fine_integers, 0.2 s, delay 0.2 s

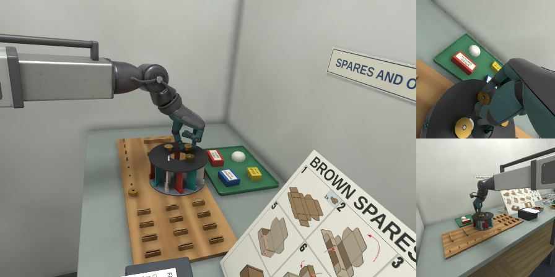R 782 31 960, -1 1 -100, 98 -19 -1, 3, tips 15 31 122, 15 66 123, 7 32 76, -9 29 70, -16 30 59. Base. Camera 439 -605 1335, 49 76 -43, 86 -50 9
78220,3052,96032,-24150,-19862,-12,318,1491,3101,12158,1528,6589,12270,670,3249,7620,-859,2928,6950,-1640,3000,5903,0,0,0

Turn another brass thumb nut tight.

78318,3018,96023,-30533,-7158,-14,0,1684,4459,11704,1731,5075,11969,667,3228,7102,-854,2896,6459,-1648,3100,5743,-3,-3,0
